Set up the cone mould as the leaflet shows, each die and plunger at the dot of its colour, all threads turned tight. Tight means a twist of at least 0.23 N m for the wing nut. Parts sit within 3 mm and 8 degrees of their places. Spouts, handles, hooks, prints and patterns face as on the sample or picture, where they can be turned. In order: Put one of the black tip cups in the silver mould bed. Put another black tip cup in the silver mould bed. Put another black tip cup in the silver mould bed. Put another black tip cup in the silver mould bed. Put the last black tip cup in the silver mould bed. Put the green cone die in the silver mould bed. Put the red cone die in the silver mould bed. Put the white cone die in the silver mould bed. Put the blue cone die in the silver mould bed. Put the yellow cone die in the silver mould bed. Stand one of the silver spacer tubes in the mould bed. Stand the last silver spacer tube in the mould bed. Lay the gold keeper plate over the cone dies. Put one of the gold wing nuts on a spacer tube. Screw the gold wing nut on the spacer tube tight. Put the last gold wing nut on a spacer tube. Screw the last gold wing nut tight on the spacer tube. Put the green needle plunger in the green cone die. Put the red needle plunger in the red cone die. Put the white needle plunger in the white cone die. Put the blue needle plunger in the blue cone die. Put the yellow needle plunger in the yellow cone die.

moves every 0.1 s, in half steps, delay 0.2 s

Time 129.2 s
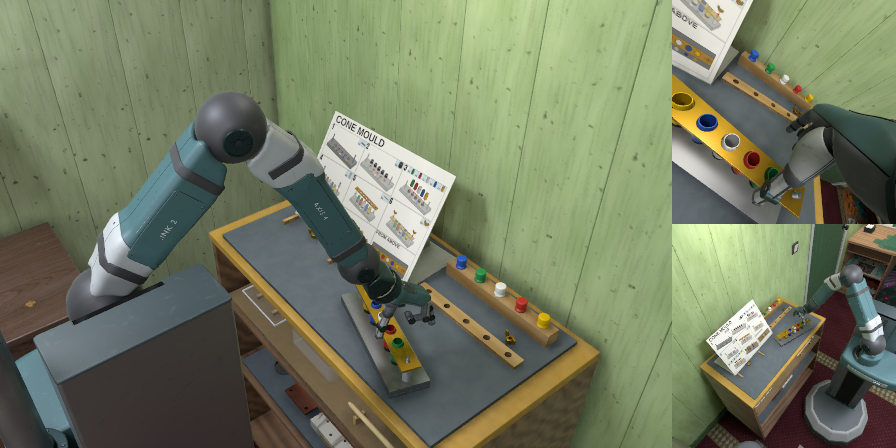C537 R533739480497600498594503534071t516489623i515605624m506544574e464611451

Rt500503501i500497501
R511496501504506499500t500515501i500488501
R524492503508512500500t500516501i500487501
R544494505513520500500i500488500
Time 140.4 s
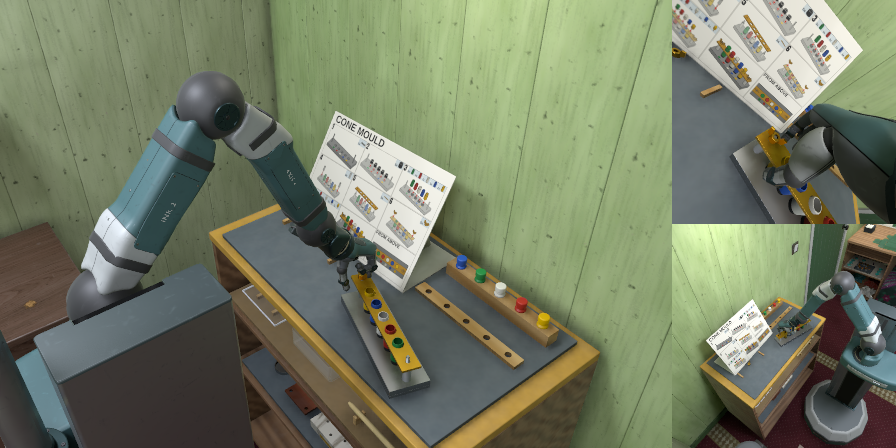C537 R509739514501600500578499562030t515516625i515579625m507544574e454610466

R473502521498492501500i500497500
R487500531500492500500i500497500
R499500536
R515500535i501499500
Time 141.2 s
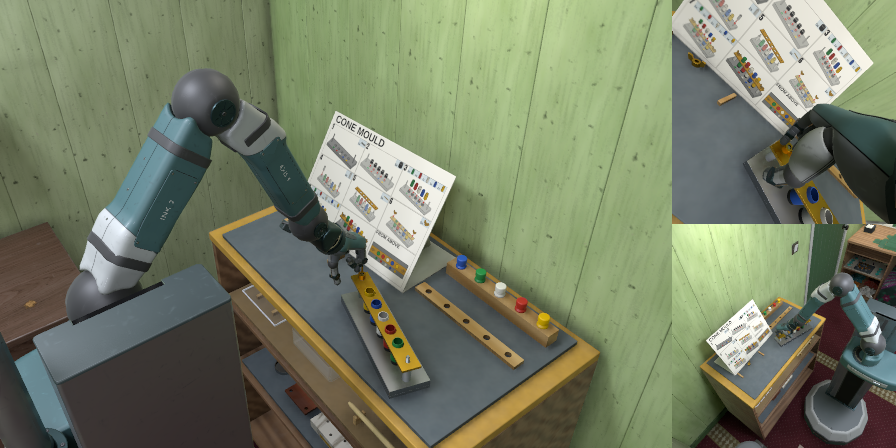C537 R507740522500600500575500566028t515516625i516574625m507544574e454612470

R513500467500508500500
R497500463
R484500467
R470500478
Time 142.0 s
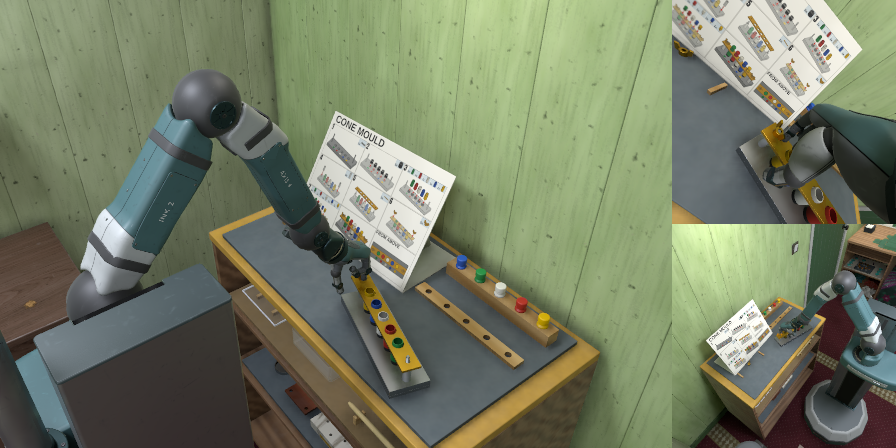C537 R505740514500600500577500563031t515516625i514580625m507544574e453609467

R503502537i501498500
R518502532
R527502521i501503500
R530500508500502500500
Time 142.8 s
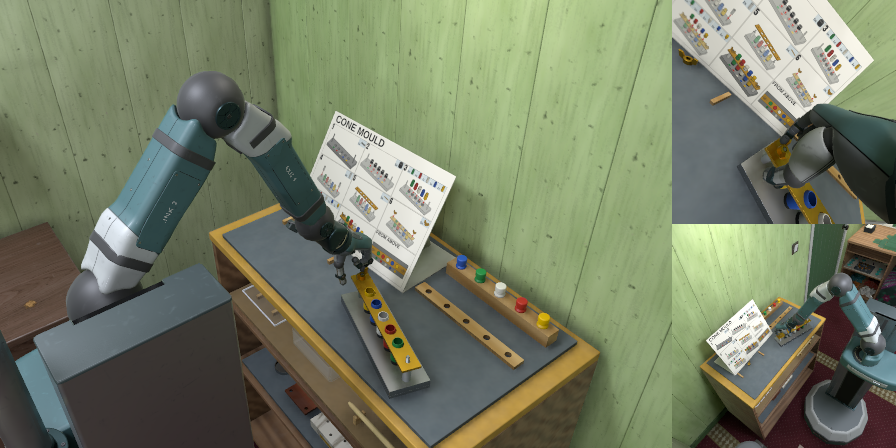C537 R509740521500600500576500565029t515516625i516576625m507544574e455612470

Ri499501500
Ri500499500
hold
R502500499
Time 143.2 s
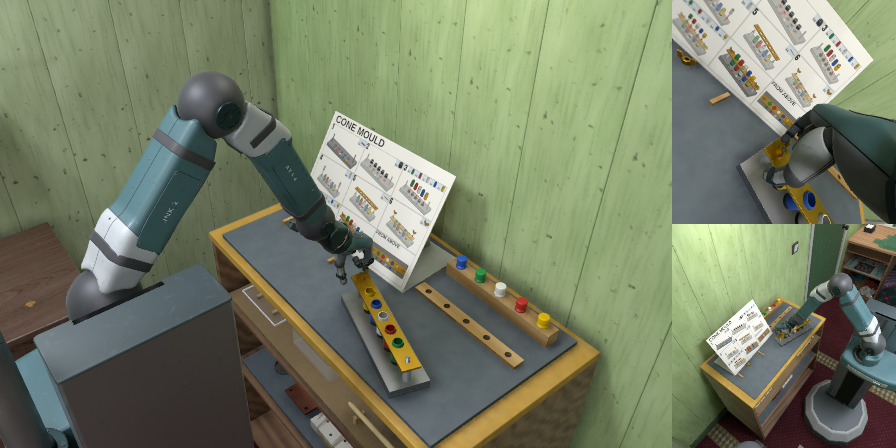C537 R508740521500600500576500565030t515516625i515579626m507544574e455612470

R510500491500502500500
R517500480500506500500
R511500469500508500500
R501500464500506500500
R485500467
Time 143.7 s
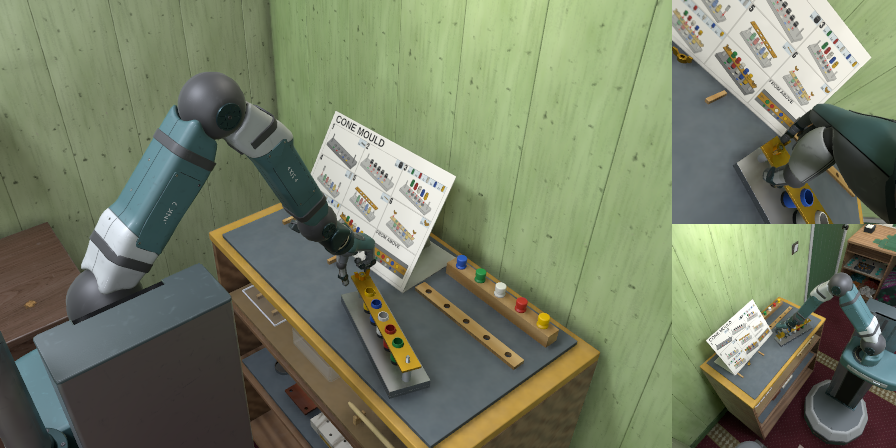C537 R510740519500600500577500564030t515516625i516577626m507544574e455612468

R471500475
R466500492500496500500i499497500
R465500509500494500500
R474500525500492500500i500496499
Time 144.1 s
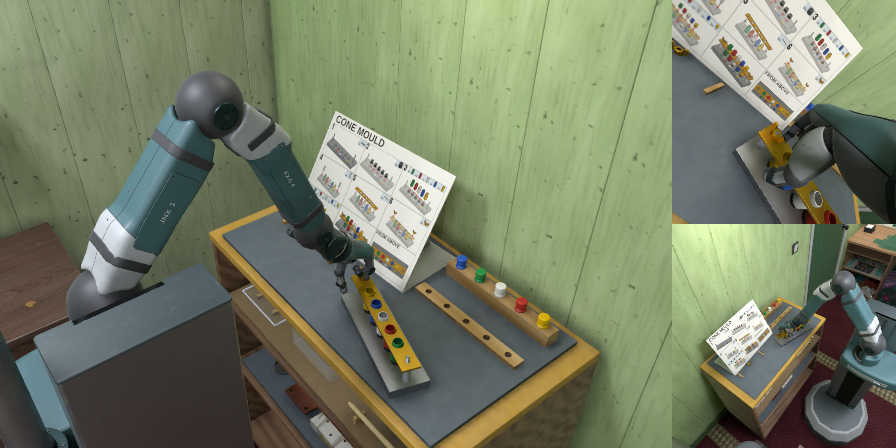C537 R507740513500600500578500562031t515516625i515580626m507544574e454610466

R487500533500492500500
R505500536
R521500533i501501500
R531502520
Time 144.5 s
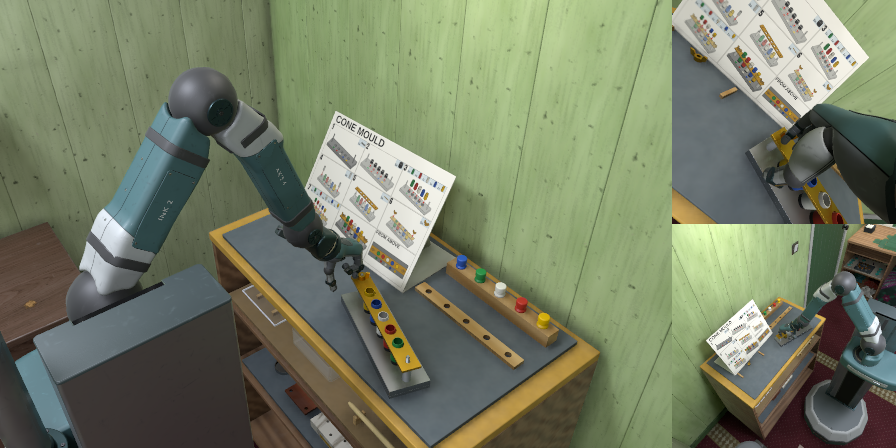C537 R503740518500600500575500566028t515516625i514574625m507544574e452610469

R535502506500504500500i501503501
R531500486500508500500
R523500474500508500500i500503501
R508500464500506500500i499503501
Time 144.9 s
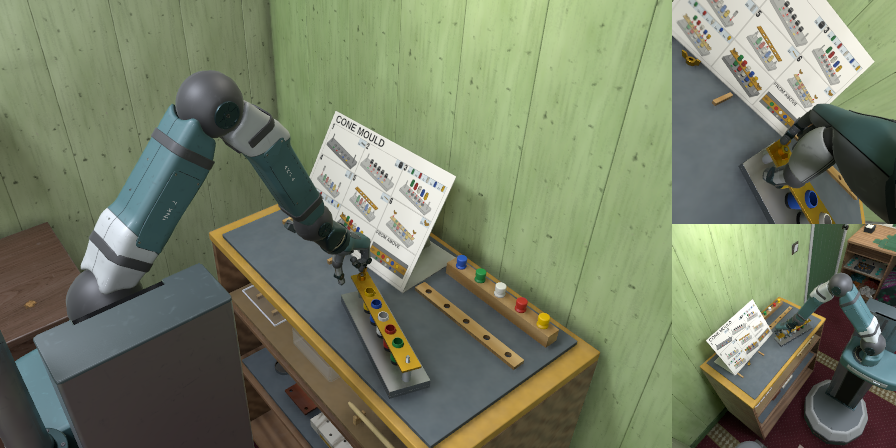C537 R509740521500600500576500565028t515516625i516575625m507544574e455612469

R493500463500504500500i499502500
R476500470
R467500483500498500500
R465500501500496500500i500497500
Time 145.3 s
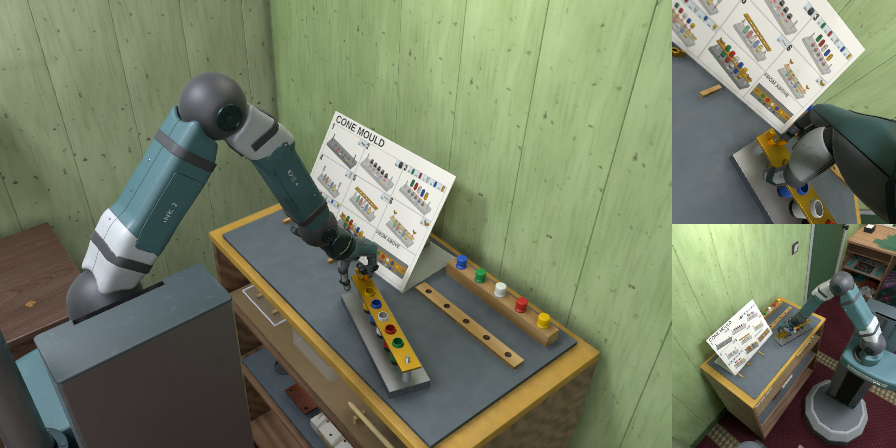C537 R510740515500600500578500562031t515516625i515580626m507544574e455611467

R469502516500492500500
R480502529500492500500i501496500
R493502538498492501500i501497500
R511500536
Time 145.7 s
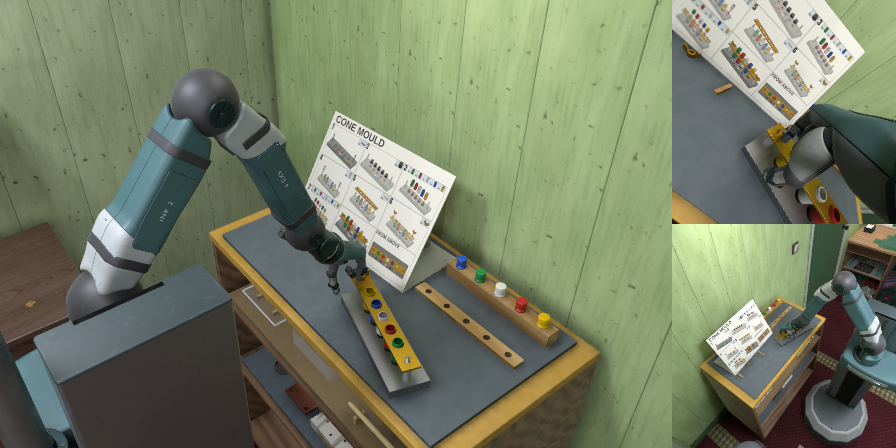C537 R504740515501600500576499565030t515516625i514579626m507544574e453610468

R526500530500500500500
R535500512500504500500
R535500498500506500500i500502500
R527500479500508500500i500503499
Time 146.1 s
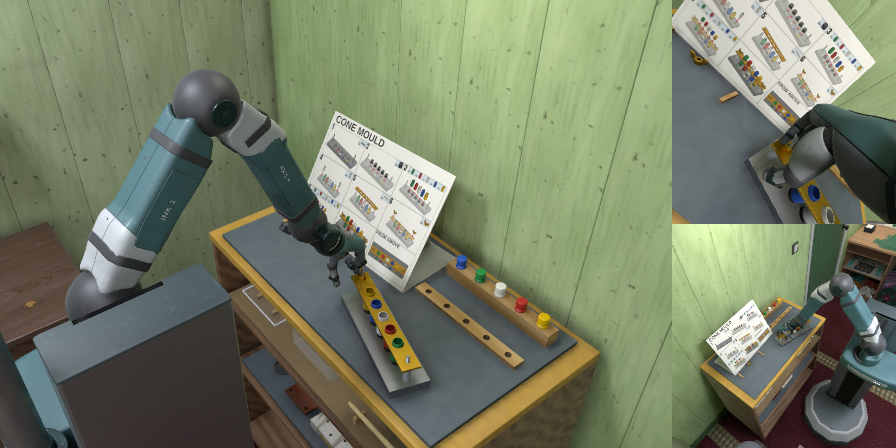C537 R506740522500600500575500566028t515516625i516574626m507544574e454612470

R515500468500508500500i499503499
R499500465500506500500
R485500467i499501500
R480500477
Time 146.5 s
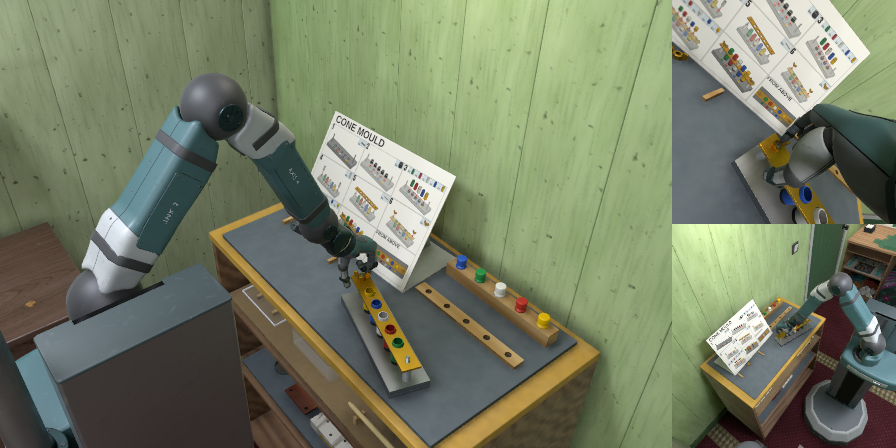C537 R511740517500600500578500563030t515516625i516578625m507544574e456612468

R481500487
R492500494i500497500
R501500497i500496500
hold
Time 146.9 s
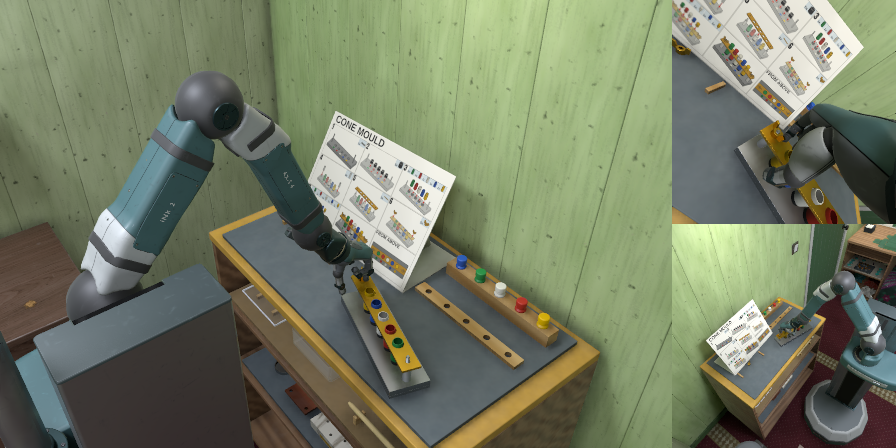C537 R507740513500600500578500562031t515516625i515580625m507544574e454610467

Ri500497501
Ri501499501
hold
hold
R496502501
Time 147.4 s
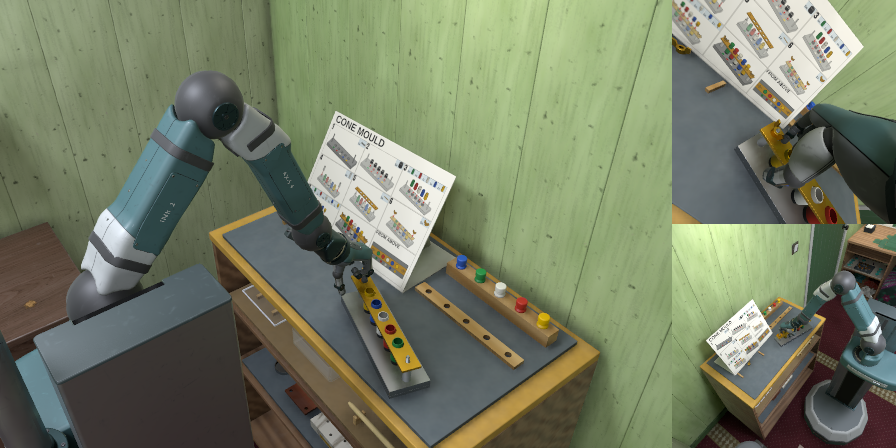C537 R508740513500600500578500562030t515516625i515577626m507544574e455610466

R490504501500498500500i500499499
R486504502
R486502502500498500500
R489500504500498500500
R489500505
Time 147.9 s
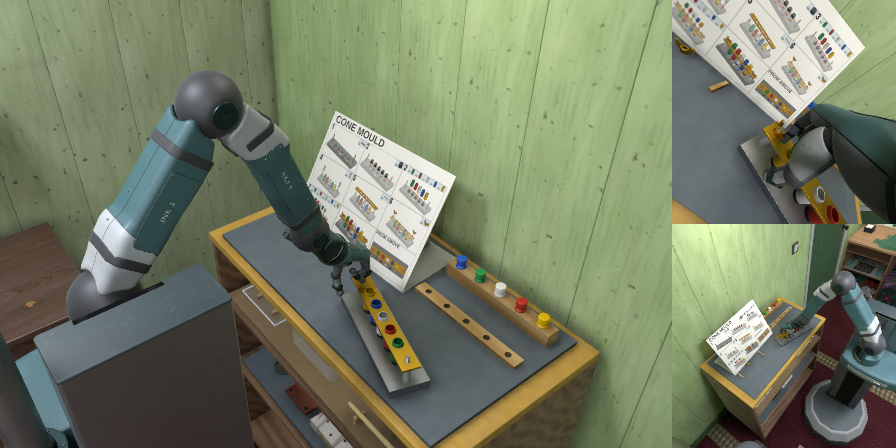C537 R506741513500600500578500563030t515516625i515578625m507544574e454610467

R490500507500496500500
R490500509
R491500511
R493500511500498500500
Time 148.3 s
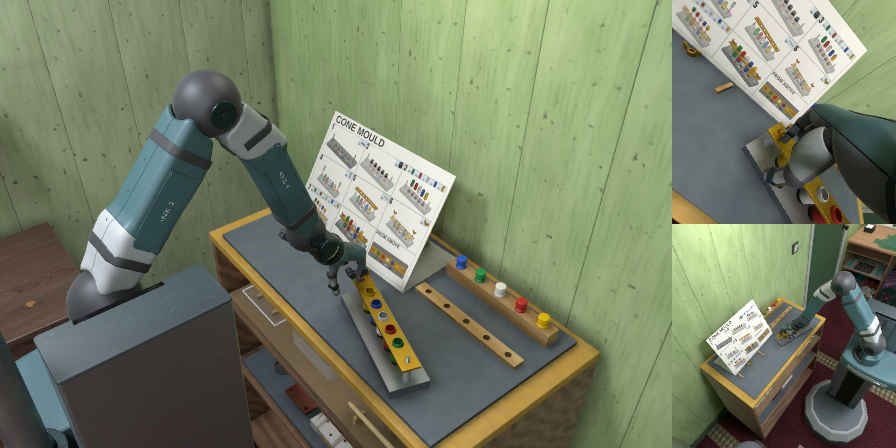C537 R504741514500600500577500564030t515516625i515578625m507544574e453610467

R493500513500496500500
R496500514
R498500515i501500501
R500500515500498500500
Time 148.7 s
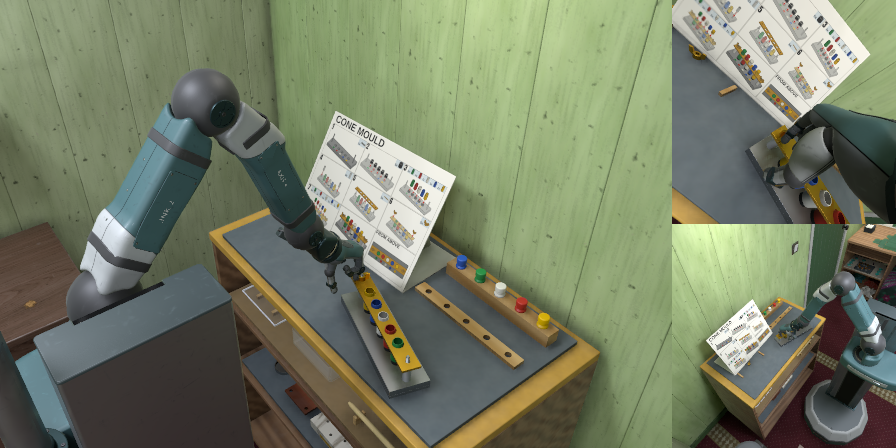C537 R503741516500600500576500565029t515516625i515576625m507544574e453610468

R501500516i501503501
R503502516500496500500
R507502515i501506501
R500500500500500500500i501507500
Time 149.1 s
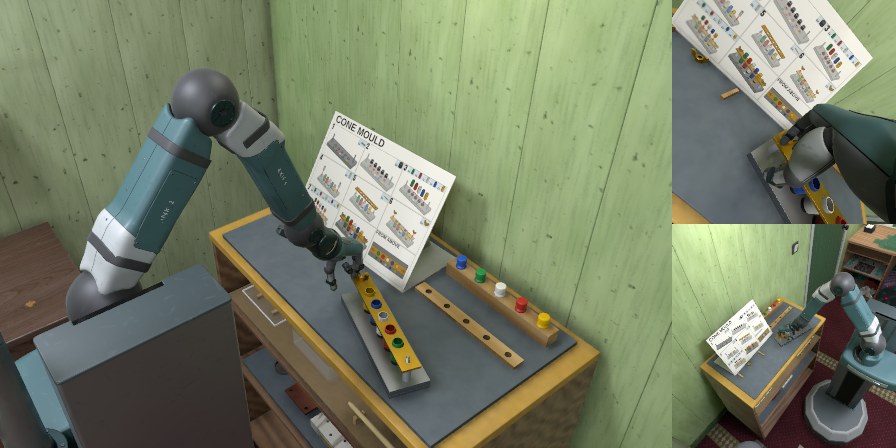C537 R503741518500600500575500566027t515516625i515572625m507544574e453611469

Ri501509500
Ri501509500
hold
Ri500507500
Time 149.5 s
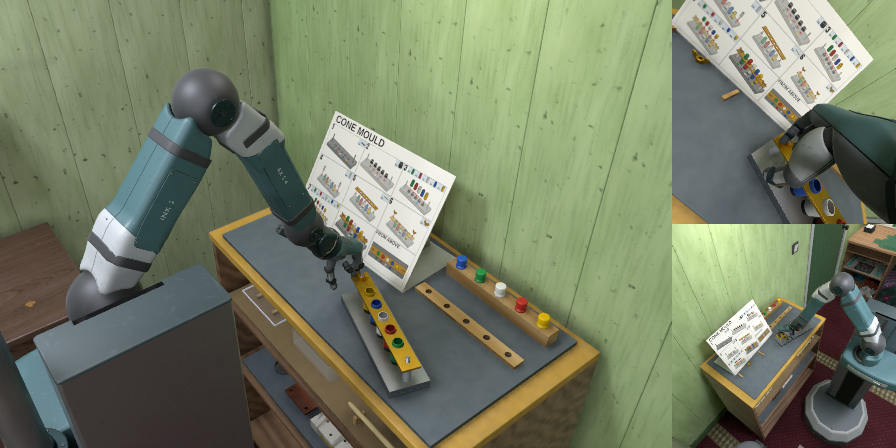C537 R503741518500600500575500566028t515516625i516575625m507544574e453610469

Ri500507500
Rt500504500i499501500
R503484503t500508499i499495499
R503466503t501520496i501482496m500500498
R508464506499506509500t503531491i504469491m500500497
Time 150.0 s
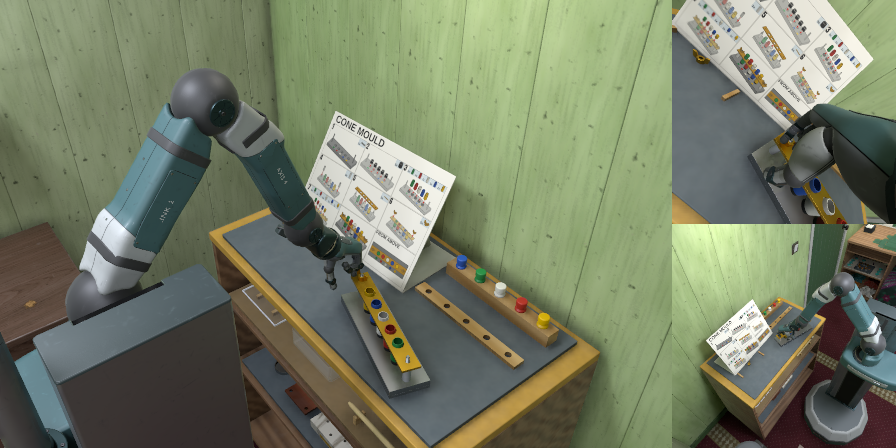C537 R503740519500600500575500566025t515519624i516575625m507544574e452610469

R516472510495512518500t503527491i504473491m500500497
R526484517491518526500t499486503i498514504m499500502
R529492520490520528500
R529496518490522528500m500500503
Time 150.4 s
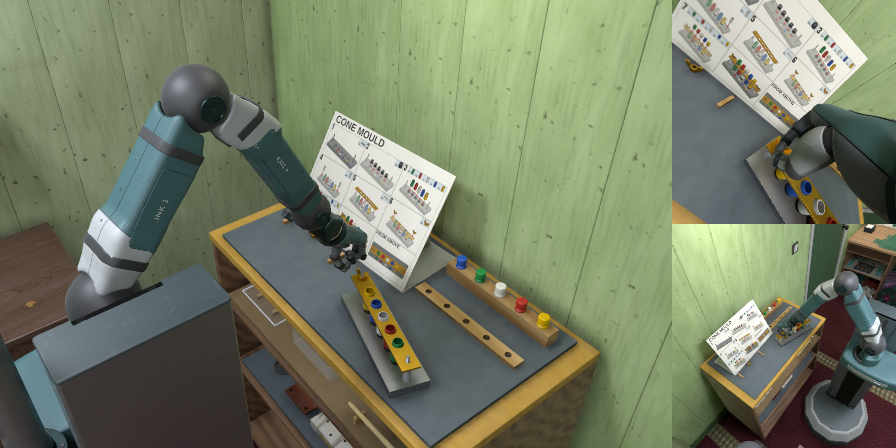C537 R506734521489599497579510560000t517540620i518554621m506544571e451608467

R529498518490522528500
R529502518487524527500
R528506516487522525500
R523514512489518520500
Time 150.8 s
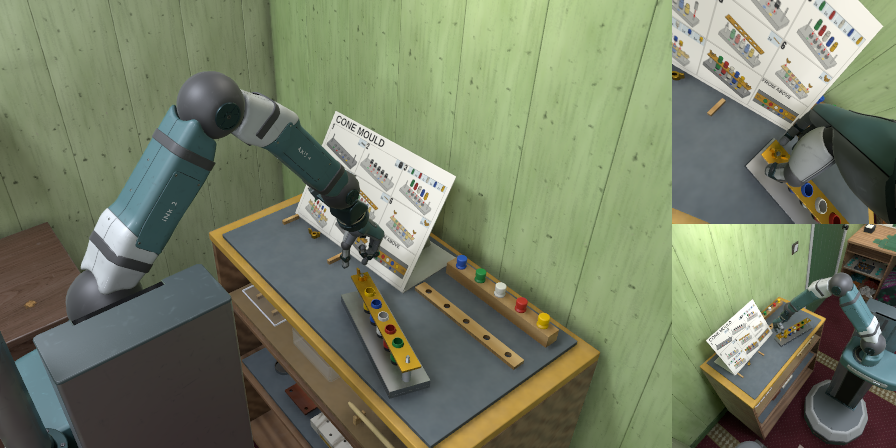C537 R511733524469595493584531545022t515521624i515572626m506544574e456614471

R515520508493512513500
R508528504498508507500
R503532503
R500536500500500500500
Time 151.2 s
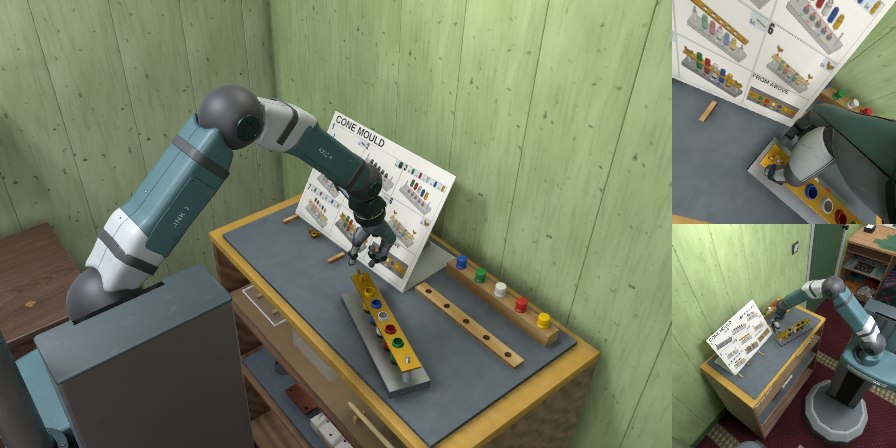C537 R514736526458590491584542535023t515521624i515573626m506544574e461619474

R500534500t500504500i500496500
R500524500500500500500t500505500i500494500
R500510500499500503500t500505500
R503502501497500503500t500501500i500499500
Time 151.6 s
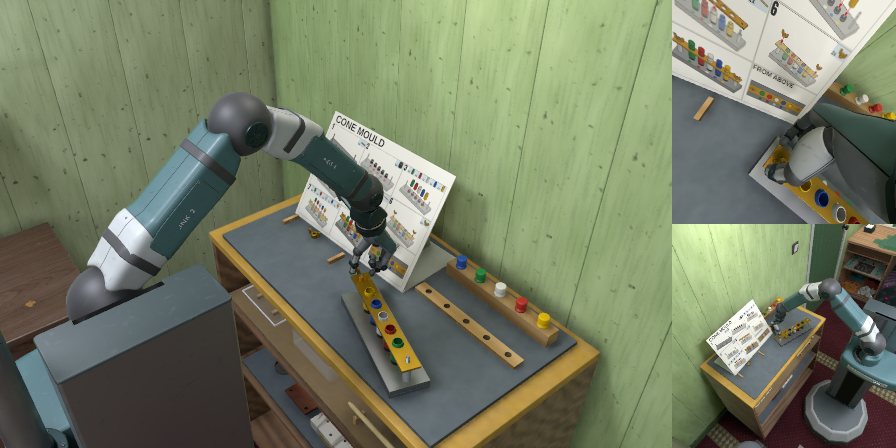C537 R514743527458590491584543535020t515522624i515571626m506544574e463623476

R505500503495500506500t501507499i501492498m500500499
R507502502494502508500t502519495i503480494m500500497
R508502504494502508500t503533488i504469487
R506500505495502506500t504539484i505467485m500500497
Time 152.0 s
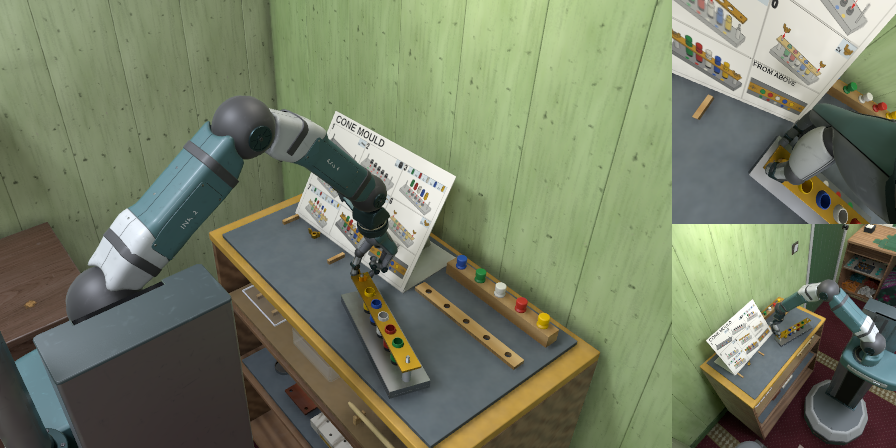C537 R514744527454588489582547533017t515524624i516566625m507544573e465626477

R506498505t503532488i502472488m500500498
R504496505501508502500t500512497i498487495m500500499
R504496501503516501500t499496501i500501500m500500502
R505496496504524501500m500500502
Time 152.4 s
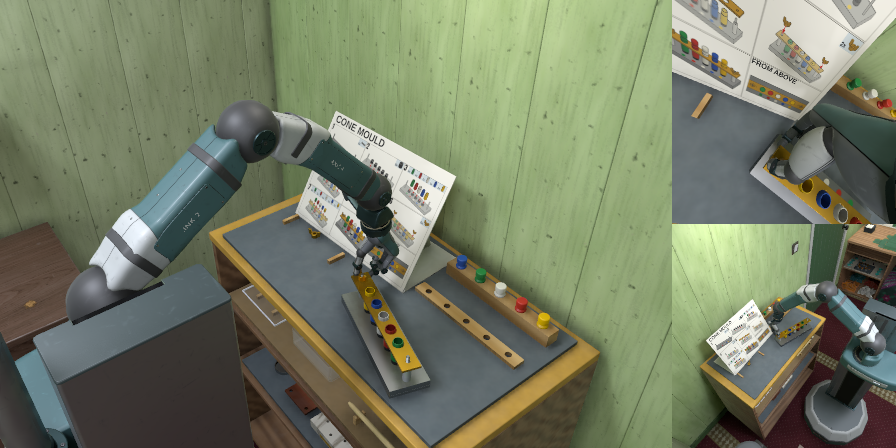C537 R514745527451587488582550530011t515528623i516564625m507544570e466628478

R503496495504528501500
R501498496504530501500
R501498496506530500500i500499500
R500498494506530500500
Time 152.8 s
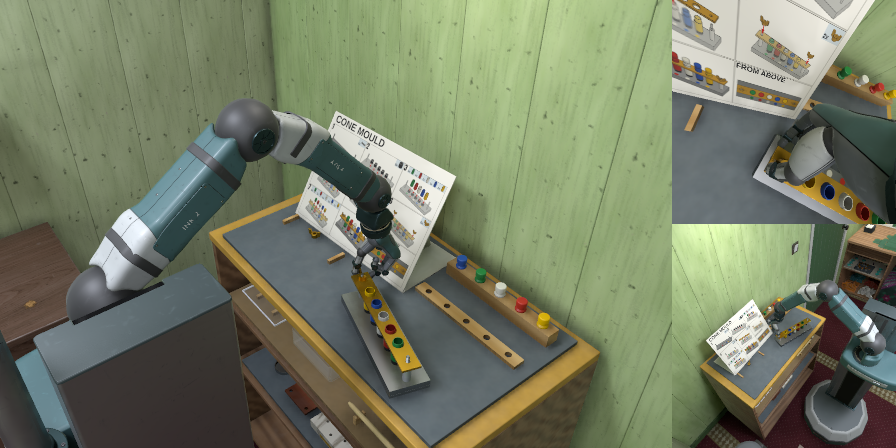C537 R515744527450587500586549515017t515523624i517566625m507544572e465626476

R500498494506532500500t501503500i498501500m500500502
R501498496504522501500t501514497i499491497m500500501
R501498497501510502500t503526492i502478492m500500498
R504500499497502503500t504537485i505466484m500500497
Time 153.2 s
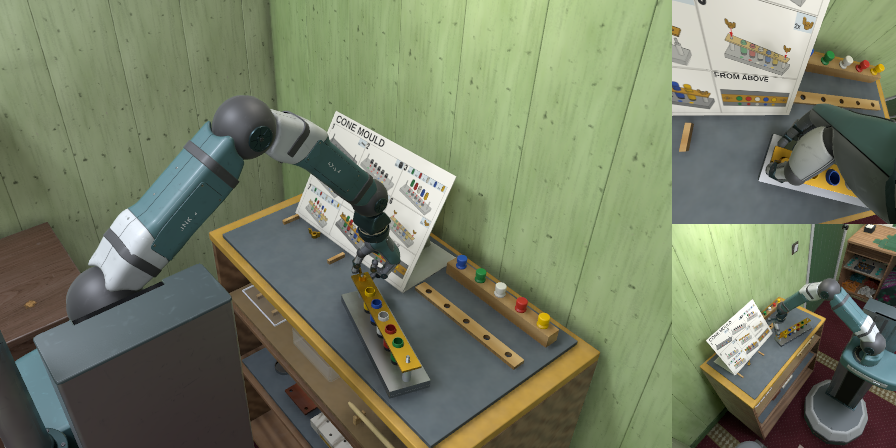C537 R515744526452586514587549500016t514524624i516566625m507544573e465624475

R506500500495500506500t505536485m500500497
R506500500495498506500t506537485m500500497
R506500500495498506500i504471486m500500497
R504500501495498506500i504472487m500500497
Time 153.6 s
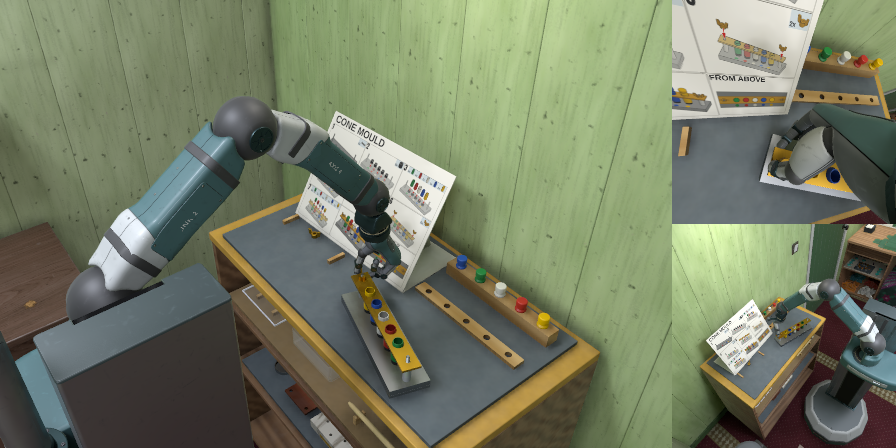C537 R515744526450586513586551499010t514527624i518560623m507544569e466625476

R504502501i504473487m500500497
R504502499497500505500t506537484m500500497
R503502497497500505500m500500497
hold
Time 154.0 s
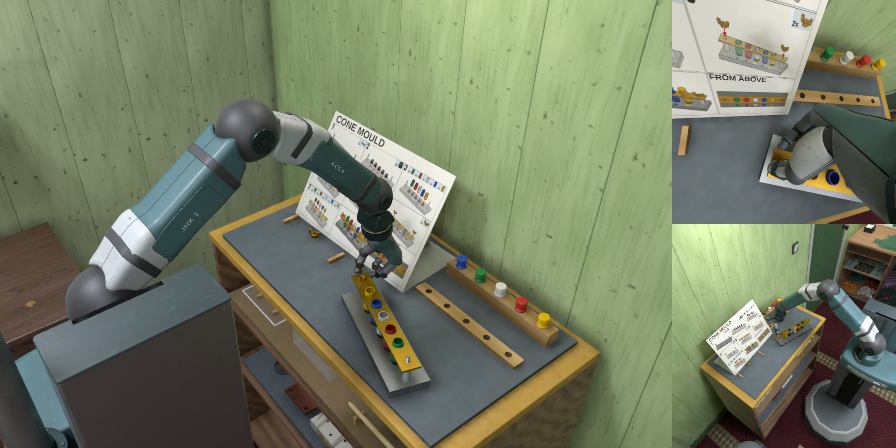C537 R516744527448585511585552499011t513526624i516559623m507544566e466626476

Rm500501498
hold
hold
hold
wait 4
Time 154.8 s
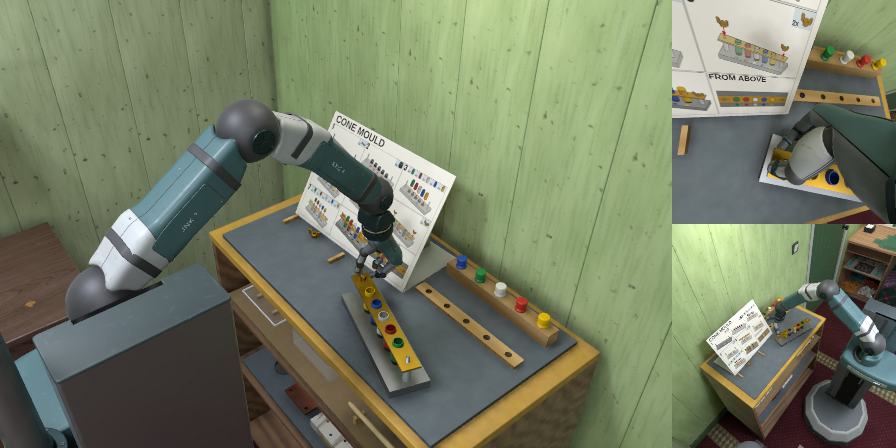C537 R516744526448585511585552498011t514526624i517559623m507545563e466626476

hold
Ri505474488
hold
hold
hold
hold
hold
hold
hold
hold
hold
hold
hold
hold
Ri504475488
Rt505538484
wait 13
Rt505538483
hold
Rt506538483
hold
hold
hold
hold
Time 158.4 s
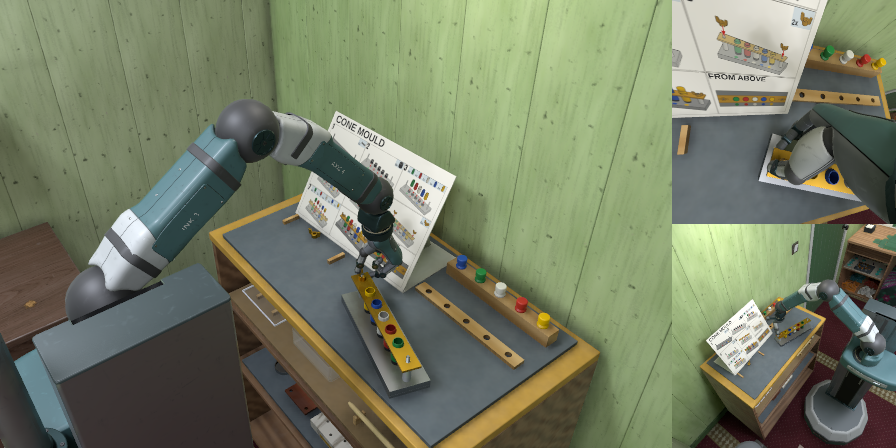C537 R516744526448585511585552498011t515527624i517560624m507545563e466626476

hold
hold
hold
hold
hold
hold
hold
hold
hold
hold
hold
hold
hold
hold
hold
hold
hold
hold
hold
hold
hold
hold
hold
Ri503475489
hold
hold
hold
R504502499
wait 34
Ri504475489
hold
R502500499500500500500
Rt506538483i505476489
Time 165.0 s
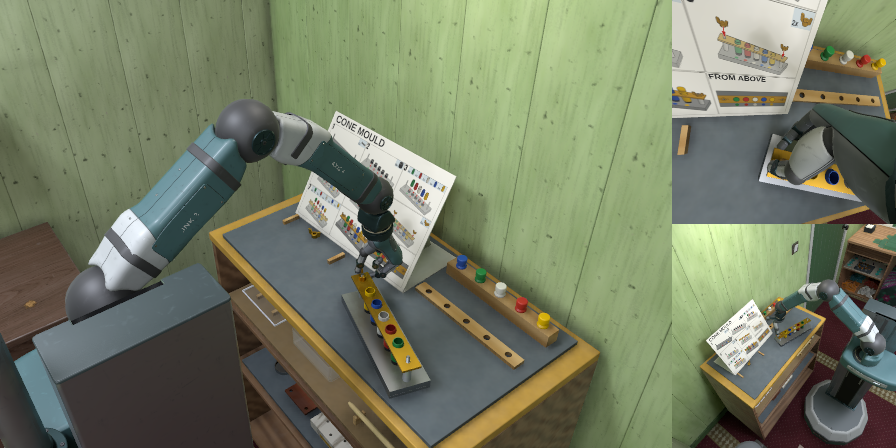C537 R516744526448585511585552499011t514527624i516560624m507545563e466626476

hold
Ri505475488
Rt505534487i504477490
R503502497497500505500t502516495i502489496
R504500499495500506500t500499500i499501500
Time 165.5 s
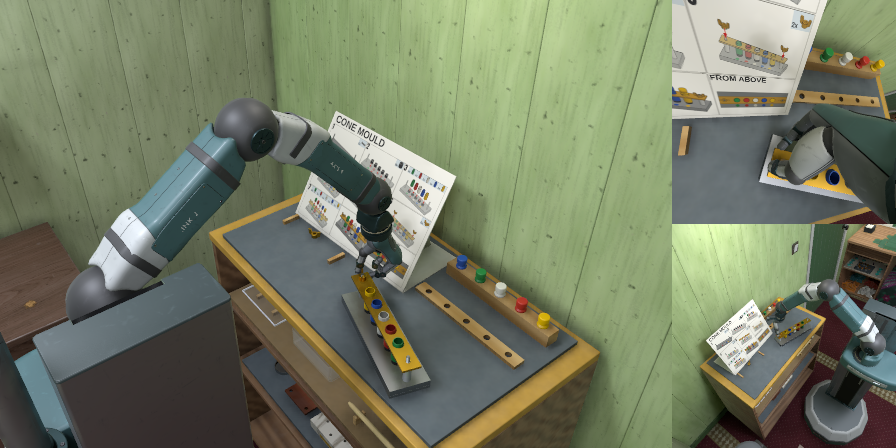C537 R516744526449585512586551499010t514528624i517560624m507545563e466626476

R504500501495500506500t499497500i498503500
Rt499497499i498505500
Rt500496500i498510501m500499504
Ri498509501m500498507
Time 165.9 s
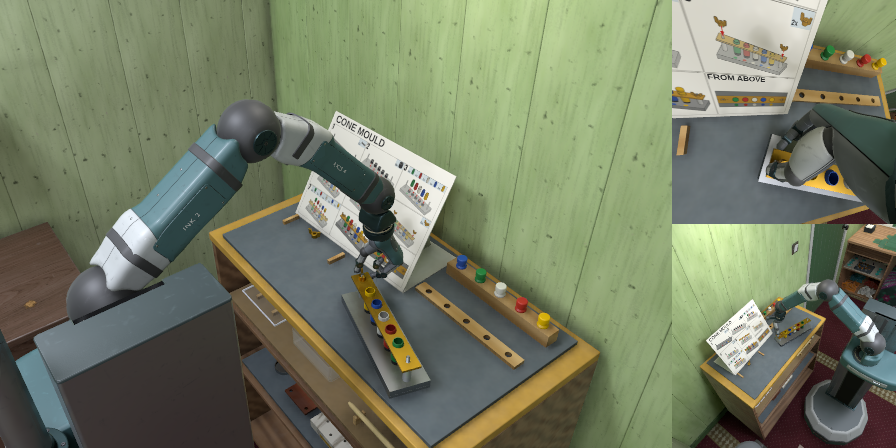C537 R516744526447584510585553498017t514522624i517563624m507545563e467627476

R500496500t501498500m500498507
R500490500t501500500i500503500m500500506
R500476500t501501500i500502500m499501505
R500464500
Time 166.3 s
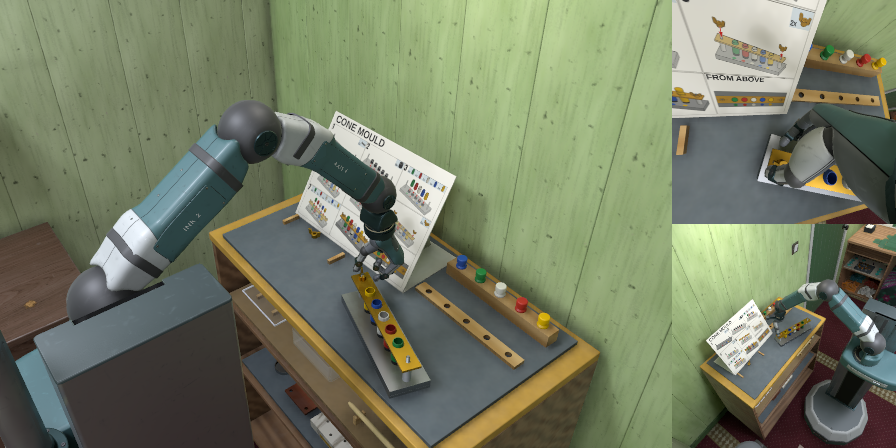C537 R516743526447584510584553498023t515520624i515571625m507543570e466626476

R500462500
R500466500m500500501
R500478500
R500490500
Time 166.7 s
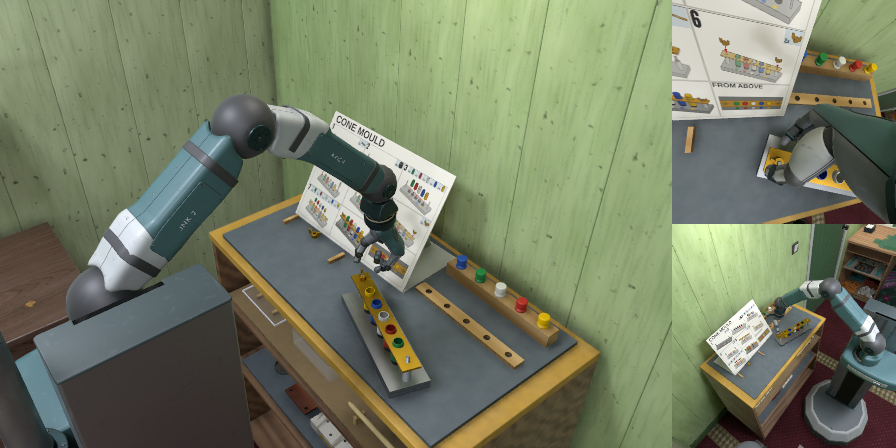C537 R516736526447584510585553498023t515521624i515573625m506544574e464623474

hold
hold
B498500500
B489500500
B473500500
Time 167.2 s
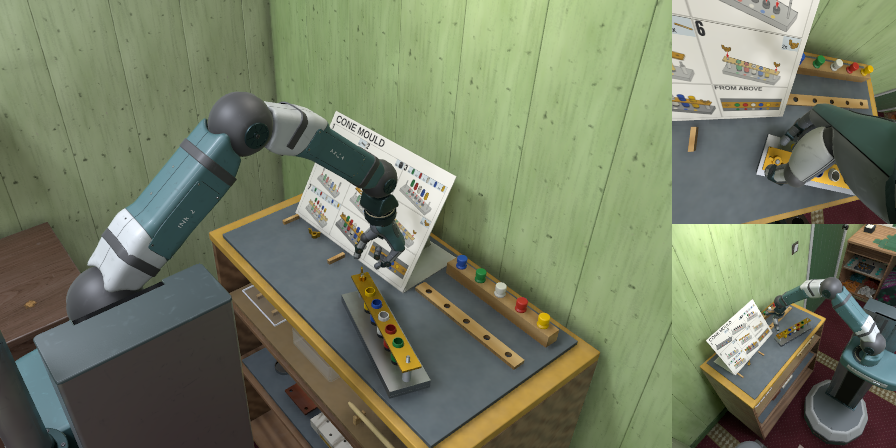C537 R516735526447584510584553498023t515521624i515573625m506544574e464622474

B457500500
B446500500
R501498497 B443500500
B447500500
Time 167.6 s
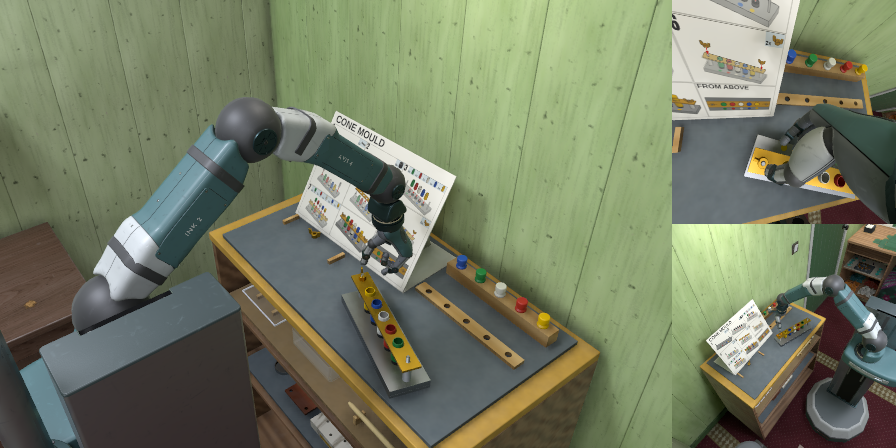C537 R524735516447584510584553498023t515521624i515573625m506544574e473622462

B457500501
B471500501
B487500500
hold
